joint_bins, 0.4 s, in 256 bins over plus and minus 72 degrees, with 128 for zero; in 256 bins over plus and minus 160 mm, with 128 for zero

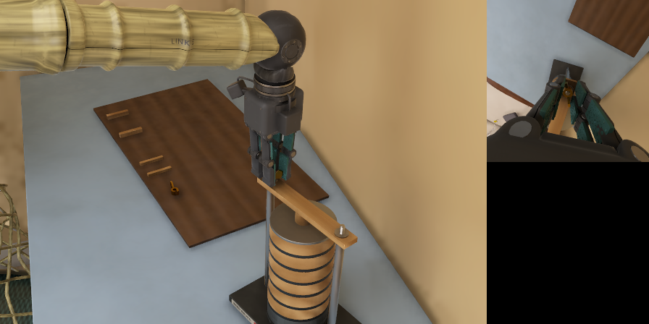R joints 133 47 39 91 -60 -75 -96, 792 -394 296, -1 1 -100, 84 55 0, 21. Torso joints 602. Base. Camera 693 -1276 942, 5 81 -58, 100 -6 0

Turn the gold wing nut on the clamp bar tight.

134 123 117 128 136 135 205 46 129 128 128 128
